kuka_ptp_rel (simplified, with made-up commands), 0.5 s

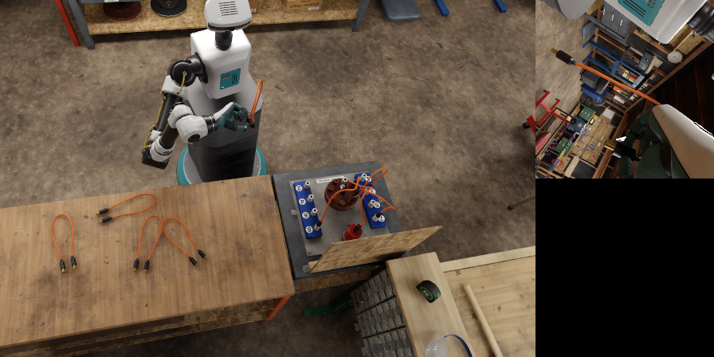R joints 53 38 134 121 -73 -91, 387 -55 1230, 57 81 -16, -82 57 0, 2, tips 16 35 106, 19 60 108, 7 45 62, -10 43 56, -22 41 51. Torso joints 275. Base. Camera 1080 -464 2387, -36 28 -89, 44 89 10

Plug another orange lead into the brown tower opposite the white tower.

PTP_REL {A1 0.01, A2 -0.06, A3 0.00, A4 -0.05, A5 -0.04, A6 0.03}
GRIP(0.0)
SET_thumb({thumb_x 1.1, thumb_y -0.1, thumb_z 0.3})
SET_base({forward 2.1, left 19.3, turn_left -0.11})
